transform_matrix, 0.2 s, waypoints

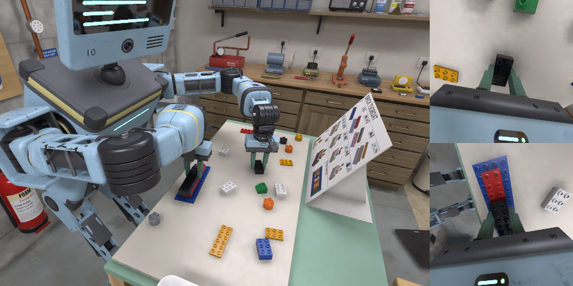R 366 24 54, 1 -1 -100, 99 11 1, 31. L 550 188 29, 0 0 -100, -92 -38 0, 31. Base. Camera 661 -563 571, -30 80 -52, 93 37 3
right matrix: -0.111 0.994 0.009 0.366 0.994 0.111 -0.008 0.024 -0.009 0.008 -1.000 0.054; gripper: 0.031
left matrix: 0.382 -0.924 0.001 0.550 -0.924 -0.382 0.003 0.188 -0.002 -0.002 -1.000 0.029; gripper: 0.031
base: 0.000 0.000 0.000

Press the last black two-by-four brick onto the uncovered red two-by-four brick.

right matrix: -0.117 0.993 0.001 0.366 0.993 0.117 -0.013 0.024 -0.014 0.000 -1.000 0.046; gripper: 0.000
left matrix: 0.381 -0.925 0.001 0.552 -0.925 -0.381 0.002 0.189 -0.001 -0.001 -1.000 0.029; gripper: 0.000
base: 0.000 -0.001 -0.001
